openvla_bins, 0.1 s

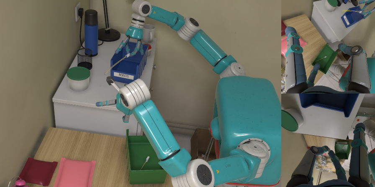R -50 -188 1503, -26 92 30, 70 39 -60, 4, tips 0 -8 123, 85 0 117, 0 9 123, -85 0 117. L -54 41 1111, -18 19 97, 0 -98 19, 70, tips 0 42 123, 92 0 112, 0 -42 123, -96 0 109. Camera 1068, 9 -80 -59

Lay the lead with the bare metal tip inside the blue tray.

130 115 142 141 123 125 0 128 128 128 128 128 128 128 128 128 128 128 128 128 128 128 128 128 128 141 128 128 128 128 128 128 128 128 128 128 128 128
